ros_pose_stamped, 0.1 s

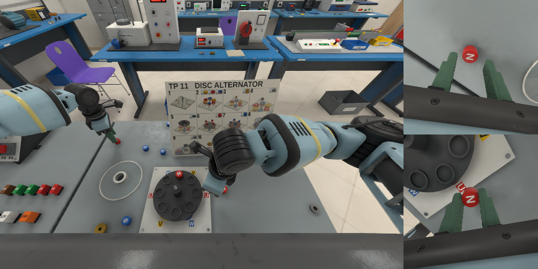R 352 -29 81, 6 15 -99, 92 -38 0, 23. L 572 391 48, -1 0 -100, -87 -50 0, 39. Base. Head 0 50. Camera 186 0 519, 64 0 -77, 0 -100 0
right_pose: {position: {x: 0.3516, y: -0.0288, z: 0.0810}, orientation: {x: -0.829, y: -0.553, z: -0.069, w: 0.047}}
right_gripper: {position: 0.0234}
left_pose: {position: {x: 0.5718, y: 0.3913, z: 0.0479}, orientation: {x: 0.865, y: -0.502, z: -0.003, w: 0.000}}
left_gripper: {position: 0.0394}
base: {forward: 0.0000, left: 0.0000, turn_left: 0.000}
head: {pan: 0.000, tilt: 0.871}

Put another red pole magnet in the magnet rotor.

right_pose: {position: {x: 0.3362, y: 0.0091, z: 0.0766}, orientation: {x: -0.829, y: -0.553, z: -0.070, w: 0.049}}
right_gripper: {position: 0.0136}
left_pose: {position: {x: 0.5720, y: 0.3916, z: 0.0475}, orientation: {x: 0.865, y: -0.501, z: -0.003, w: -0.001}}
base: {forward: 0.0001, left: 0.0000, turn_left: 0.000}
